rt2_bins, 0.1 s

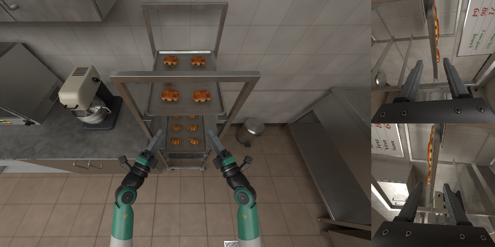R 493 -102 1313, 92 40 0, 0 1 -100, 44. L 492 104 1311, 91 -41 0, 0 1 100, 44. Base. Head 0 60. Camera 267 0 1800, 50 0 -87, 0 -100 0

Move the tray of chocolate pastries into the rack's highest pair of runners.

1 128 128 128 128 128 128 115 128 128 128 128 128 128 115 128 128 128 128 128
